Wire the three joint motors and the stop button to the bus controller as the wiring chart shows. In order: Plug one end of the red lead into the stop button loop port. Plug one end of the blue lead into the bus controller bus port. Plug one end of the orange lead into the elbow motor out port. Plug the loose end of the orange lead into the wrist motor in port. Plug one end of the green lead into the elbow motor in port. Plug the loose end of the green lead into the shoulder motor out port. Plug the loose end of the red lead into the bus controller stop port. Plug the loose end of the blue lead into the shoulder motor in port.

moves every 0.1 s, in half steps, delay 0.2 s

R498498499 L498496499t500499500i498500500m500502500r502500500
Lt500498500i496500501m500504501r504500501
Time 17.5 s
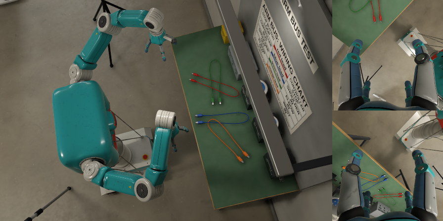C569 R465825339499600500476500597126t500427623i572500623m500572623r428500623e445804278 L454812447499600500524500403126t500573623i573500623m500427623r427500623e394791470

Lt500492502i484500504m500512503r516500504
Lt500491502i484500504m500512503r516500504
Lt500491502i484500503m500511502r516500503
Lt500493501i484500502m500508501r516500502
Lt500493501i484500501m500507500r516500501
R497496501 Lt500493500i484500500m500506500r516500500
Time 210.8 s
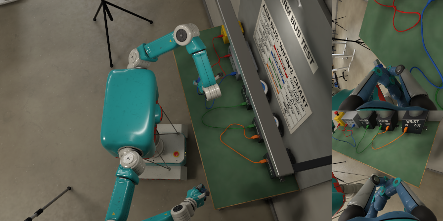C569 R500848284545567559495568427019t500509610i482500573m500541623r513500596e406818235 L507863419488575565597524491010t500492611i483500574m500468624r513500596e487791444

Rt500514482 L570536467500562500500t500486481
Rt500514481 L568536468499560502500t500485480
Rt500514480 L567538469499560502500
L567540469498560499500t500486482
Rt500513483 L567542469500560500500
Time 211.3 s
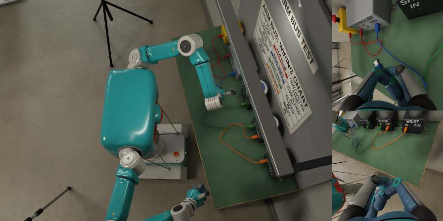C569 R500848284545567559495568427019t500509611i482500573m500541623r513500596e406818235 L525873411520575563580525445010t500491611i483500574m500468624r513500596e490797438

L564544475499556502500
Rt500514482 L558542480499550502500t500486481
Rt500514481 L543534486498534499500t500485479
Rt500514480 L526524492498518499500
L514512496500508500500t500486482
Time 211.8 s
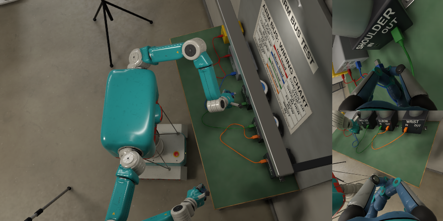C569 R500848284545567559495568427019t500509611i482500573m500541623r513500596e406818235 L544886404547576544542525413010t500492611i483500574m500468624r513500596e495806437

Rt500514483
hold
Rt500514482 Lt500485480
Rt500514481
Rt500514480 Lt500486483
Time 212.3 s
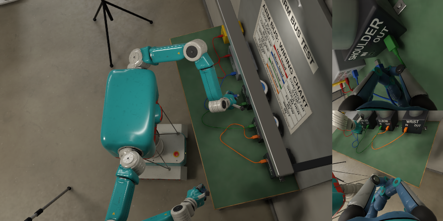C569 R500848284545567559495568427019t500509611i482500573m500541623r513500596e406818235 L546888403549576543538525411010t500492611i483500574m500468624r513500596e496808437

hold
Rt500513483 Lt500486482
Lt500486481
Rt500514482 Lt500485479
Rt500514481 Lt500485480
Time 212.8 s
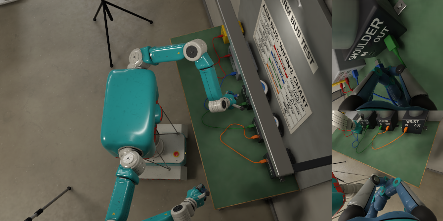C569 R500848284545567559495568427019t500509611i482500573m500541623r513500596e406818235 L546888403549576543539525411010t500492612i483500574m500468624r513500596e496808437

Rt500514480 Lt500486482
hold
Rt500513483
Lt500485480
Rt500514482
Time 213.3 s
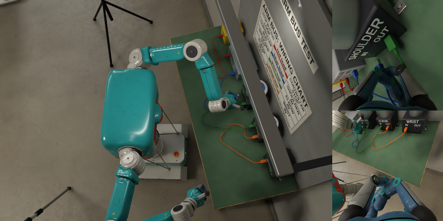C569 R500848284545567559495568427019t500509610i482500573m500541623r513500596e406818235 L546888403549576543539525411010t500492611i483500574m500468624r513500596e496808437

Rt500514481 L500498500t500486483
Rt500514480 L505498503502500497500
L513496505503498495500t500486482
Rt500513483 L517494507504496493500t500486481
L515496506505496496500t500485479
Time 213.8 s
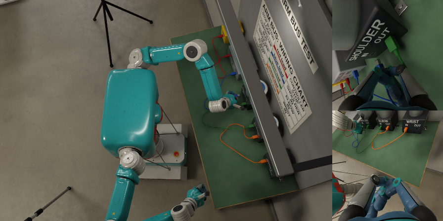C569 R500848284545567559495568427019t500509610i482500573m500541623r513500596e406818235 L547887404550575544540525412010t500492612i483500574m500468624r513500596e496808437

Rt500514482 L510498503502498497500t500485480
Rt500514481 L502498501501500498500t500486482
Rt500514480
L498496499
Rt500514483 Lt500485480
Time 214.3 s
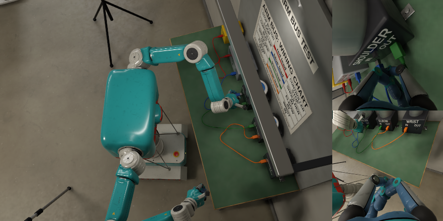C569 R500848284545567559495568427019t500509610i482500573m500541623r513500596e406818235 L550887405551572546542526413010t500492611i483500574m500468624r513500596e496809435

hold
Rt500514482 L498496499499502497500t500486483
Rt500514481 L498496499500502496500t500486483
Rt500514480 Lt500486482
L500498500t500486481
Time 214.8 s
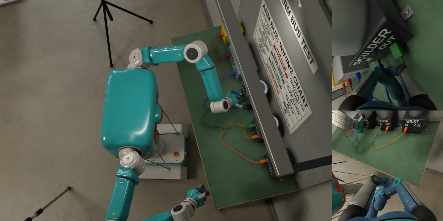C569 R500848284545567559495568427019t500509611i482500573m500541623r513500596e406818235 L550887405553572546541525413010t500492612i483500574m500468624r513500596e496809435

Rt500513483 L511498502t500485479
L520498505t500485480
Rt500514482 L516498505t500486482
Rt500514481 L510498503
Rt500514480 Lt500484479
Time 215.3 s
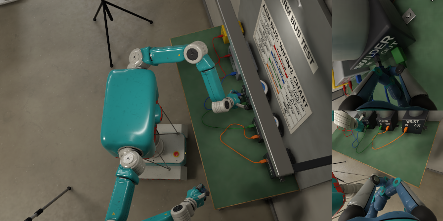C569 R500848284545567559495568427019t500509611i482500573m500541623r513500596e406818235 L553887405553572546541526413010t500492611i483500574m500468624r513500596e496810435

Lt500484478
Rt500513483
hold
Rt500514482 L503498502500500500500
Rt500514481 L502498501
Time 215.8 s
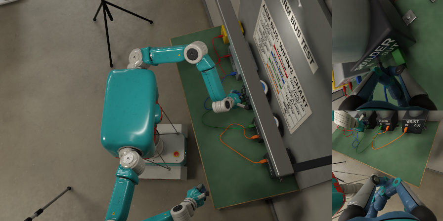C569 R500848284545567559495568427019t500509611i482500573m500541623r513500596e406818235 L553887405553571546541526412010t500491611i483500574m500468624r513500596e496810435

Rt500514480 L489498498
L478498494t500484478
Rt500513483 L480498495
L489496498
Rt500514482
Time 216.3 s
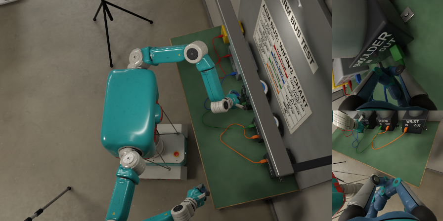C569 R500848284545567559495568427019t500509610i482500573m500541623r513500596e406818235 L550887404553571546541525412010t500491611i483500574m500468624r513500596e496809435

Rt500514481
Rt500514480
hold
Rt500514483 L502496501500498496500
L506496501502496492500
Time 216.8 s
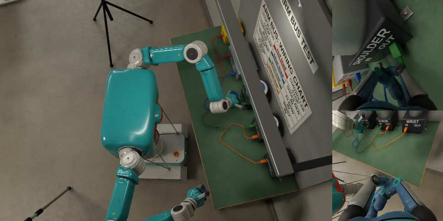C569 R500848284545567559495568427019t500509610i482500573m500541623r513500596e406818235 L550887404553572546541526412010t500491611i483500574m500468624r513500596e496809435

Rt500514482 L508496502503496490500
Rt500514481 L508498502503496490500
Rt500514480 L505498503
hold
Rt500513483
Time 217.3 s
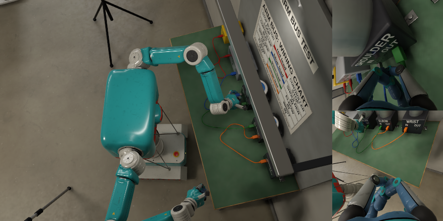C569 R500848284545567559495568427019t500509610i482500573m500541623r513500596e406818235 L552887405556567549545524414010t500491611i483500574m500468624r513500596e496810433

hold
Rt500514482
Rt500514481
Rt500514480 L497496501502502497500
L499496502501504494500
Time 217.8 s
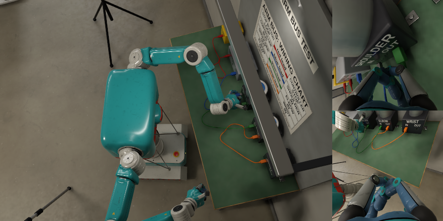C569 R500848284545567559495568427019t500509611i482500573m500541623r513500596e406818235 L552887405556567549545524414010t500491611i483500574m500468624r513500596e496810433

Rt500513483 L511498502
L520498505
Rt500514482 L517500503
Rt500514481 L516498505m500510498
Rt500514480 L516500505501498498500
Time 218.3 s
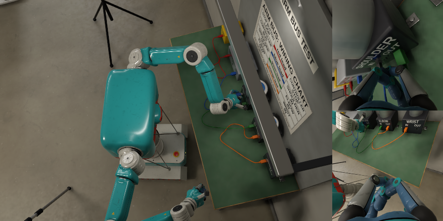C569 R500848284545567559496568427019t500509611i482500573m500541623r513500596e406818235 L553887405559565548544524413010t500491610i483500574m500467624r513500596e496810433

Lm500509498
Rt500513483
hold
Rt500514482
Rt500514481 L514500504
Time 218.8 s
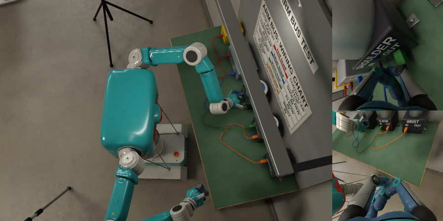C569 R500848284545567559496568427019t500509611i482500573m500541623r513500596e406818235 L553887405560565548543524413010t500490610i483500574m500467624r513500596e496810433

Rt500514480 L502498501500498500500
L489498498500500500500
Rt500514483 L488498497
hold
Rt500514482 L496496500
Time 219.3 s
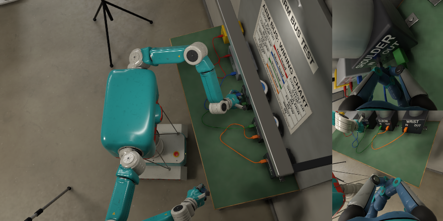C569 R500848284545567559495568427019t500509611i482500573m500541623r513500596e406818235 L552887405560565547543524413010t500491611i483500574m500468624r513500596e496809433

Rt500514481 Lt500484478
Rt500514480
hold
Rt500513483 L497496501499500497500
L500498500499498495500
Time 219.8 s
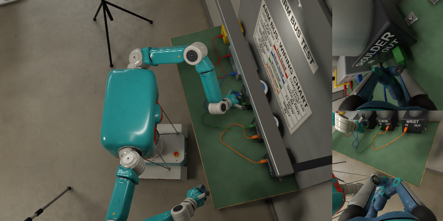C569 R500848284545567559495568427019t500509610i482500573m500541623r513500596e406818235 L552887405560565548543524413010t500491611i483500574m500468624r513500596e496809433

Rt500514482 L511498502500498496500
Rt500514481 L519500504
Rt500514480 L516498505
L514498504m500510497
Rt500513483
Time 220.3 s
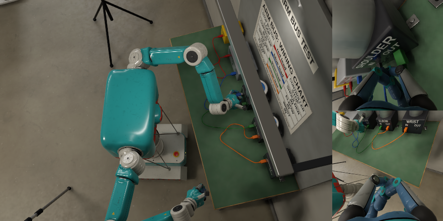C569 R500848284545567559496568427019t500509610i482500573m500541623r513500596e406818235 L553887405561563548544523413010t500491611i483500574m500467624r513500596e496810433

hold
Rt500514482
Rt500514481
Rt500514480
L510498503
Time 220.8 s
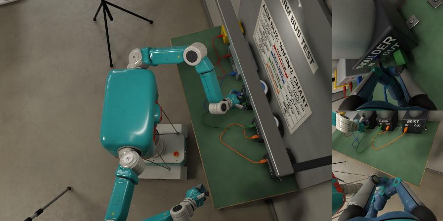C569 R500848284545567559496568427019t500509611i482500573m500541623r513500596e406818235 L553887405561563547544523413010t500490611i483500574m500467624r513500596e496810433

Rt500513483 L497498501500498500500
L486498496500500500500
Rt500514482 L484498495m500509498
Rt500514481
Rt500514480
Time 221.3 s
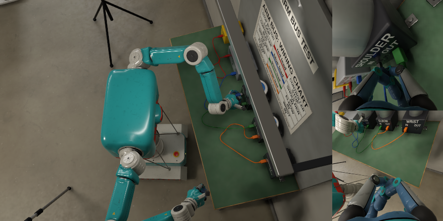C569 R500848284545567559495568427019t500509611i482500573m500541623r513500596e406818235 L552887405562563547543523413010t500491611i483500574m500468624r513500596e496809433

hold
Rt500514483
hold
Rt500514482 L501496503499504497500
Rt500514481 L500496504498510496500
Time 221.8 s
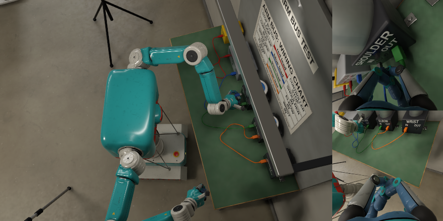C569 R500848284545567559495568427019t500509611i482500573m500541623r513500596e406818235 L551887405561563547544523413010t500491611i483500574m500468624r513500596e496809433

Rt500514480 L500496504
hold
Rt500513483
hold
Rt500514482 L499498502
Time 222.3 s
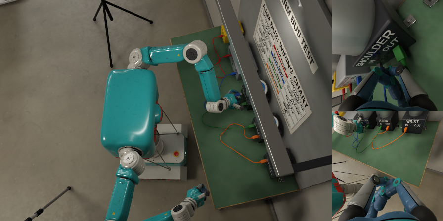C569 R500848284545567559495568427019t500509610i482500573m500541623r513500596e406818235 L552887405564563544540521411010t500491611i483500574m500468624r513500596e496808435

Rt500514481 L507498504498508499500
Rt500514480 L513498505496514500500
L510496503496512500500
Rt500513483 L507496500497508498500
hold
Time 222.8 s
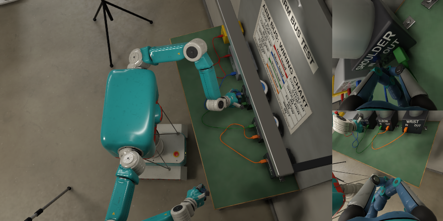C569 R500848284545567559495568427019t500509610i482500573m500541623r513500596e406818235 L553887406567564538534519408010t500491610i483500574m500467624r513500596e496807438

Rt500514482
Rt500514481 L500496500
Rt500514480
hold
Rt500513483
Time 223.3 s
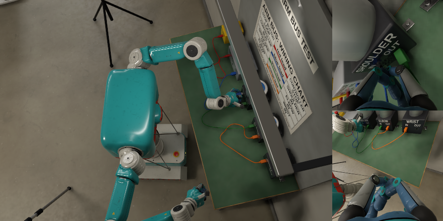C569 R500848284545567559495568427019t500509610i482500573m500541623r513500596e406818235 L554887406568563536533518407010t500491611i483500574m500467624r513500596e496807439

L500496500499502502500
Rt500514482 L502494501497502501500
Rt500514481 L503496499496502500500
Rt500514480 L504500498497502498500
L503500499498504499500
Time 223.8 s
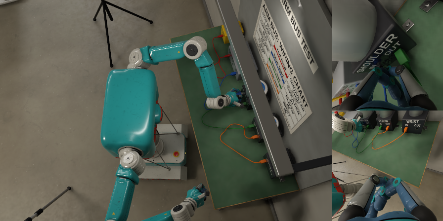C569 R500848284545567559495568427019t500509611i482500573m500541623r513500596e406818235 L554887406568564535532517407010t500491610i483500574m500467624r513500596e496807440

Rt500513483 L502498501
hold
Rt500514482
Rt500514481
Rt500514480
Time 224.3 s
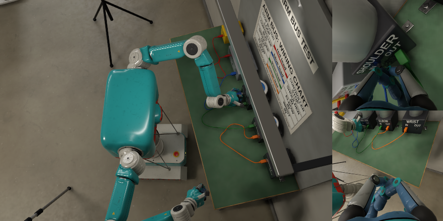C569 R500848284545567559495568427019t500509611i482500573m500541623r513500596e406818235 L554887406569564533530516406010t500491610i483500574m500467624r513500596e496807441

Lm500493500
Rt500514483 Lm500488500
Lm500488500
Rt500514482 Lm500491499
Rt500514481 Lm500499499
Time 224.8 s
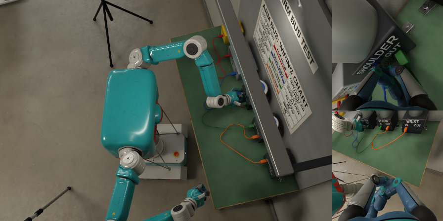C569 R500848284545567559495568427019t500509611i482500573m500541623r513500596e406818235 L555887406569564533530516406019t500491610i483500574m500458624r513500596e496807441

Rt500514480 Lm500502500
Lm500503500
Rt500513483
hold
Rt500514482
Rt500514481
Rt500514480
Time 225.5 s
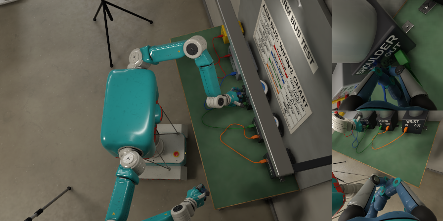C569 R500848284545567559495568427019t500509610i482500573m500541623r513500596e406818235 L555887406569564533530516406019t500490610i483500574m500458623r513500596e496807441

hold
Rt500513483
L493498496503494506500
Rt500514482 L485498494507486516500
Rt500514481 L477498489511480520500
Rt500514480 L471500490512476523500
L473506498512478523500
Rt500513483 L483508509511480520500
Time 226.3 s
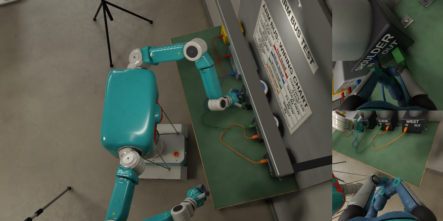C569 R500848284545567559495568427019t500509611i482500573m500541623r513500596e406818235 L551887404557569544538525411019t500490610i483500574m500458623r513500596e496809435

L490506508506488513500
Rt500514482
Rt500514481
Rt500514480
hold
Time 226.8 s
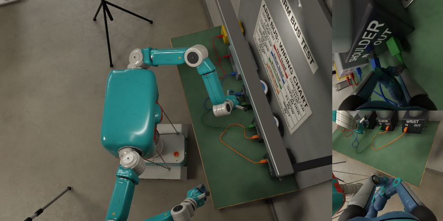C569 R500848284545567559495568427019t500509610i482500573m500541623r513500596e406818235 L547889406543573554544535418019t500491611i483500574m500458623r513500596e496812432

Rt500514483
L501498503
Rt500514482
Rt500514481 L502498501
Rt500514480
hold
Rt500513483
L499496502494498499500
Rt500514482 L499492502480498495500
Rt500514481 L498486503461500491500
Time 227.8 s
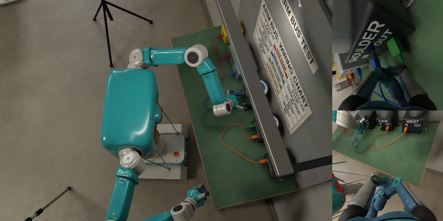C569 R500848284545567559495568427019t500509611i482500573m500541623r513500596e406818235 L548889406543573554544535417019t500490610i483500574m500458623r513500596e497812433

Rt500514480 L496484502447500488500
L496484502438500487500
Rt500513483 L496484502436500486500
L495484504440500488500e484494599
Rt500514482 L496486502450500490500
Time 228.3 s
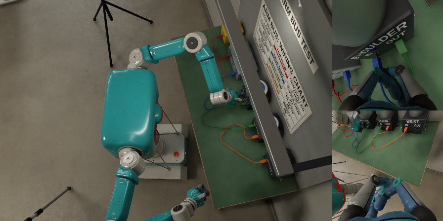C569 R500848283545567559495568427019t500509610i482500573m500541623r513500596e406818235 L548886405550584519546493412019t500490610i483500574m500458623r513500596e495806456

Rt500514481 L497490501467500492500
Rt500514480 L497496501485500498500
L498496499496500500500
Rt500513483
L499498502
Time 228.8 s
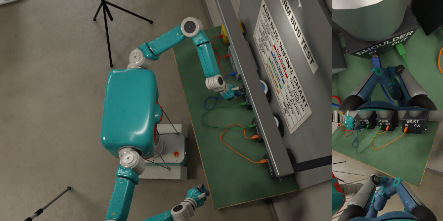C569 R500848284545567559495568427019t500509610i482500573m500541623r513500596e406818235 L547884405556583493545462419019t500490610i483500574m500458623r513500596e492807469

Rt500514482 L501500503
Rt500514481 L500502507500502500500
Rt500514480 L502502508
hold
Rt500513483
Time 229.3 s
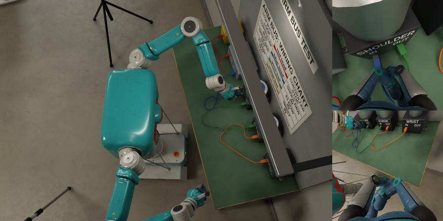C569 R500848284545567559495568427019t500509610i482500573m500541623r513500596e406818235 L548885406556583492545462419019t500490610i483500574m500458623r513500596e492807470

hold
Rt500514482
Rt500514481
Rt500514480
L497496498
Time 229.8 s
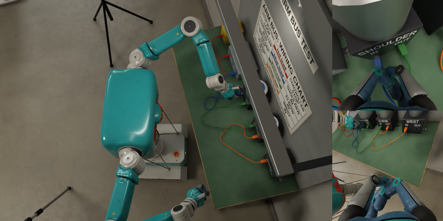C569 R500848284545567559495568427019t500509611i482500573m500541623r513500596e406818235 L548885406556583492545462419019t500490610i483500574m500458623r513500596e492807470

Rt500514483
hold
Rt500514482
Rt500514481
Rt500514480 Lm500507500
Lm500510501
Rt500513483 Lm500510501
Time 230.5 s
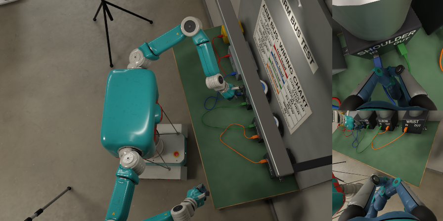C569 R500848284545567559495568427019t500509611i482500573m500541623r513500596e406818235 L547885406556583492545462419019t500491611i483500574m500458623r513500596e492807470

Lm500510500
Rt500514482 Lm500511499
Rt500514481
Rt500514480
hold
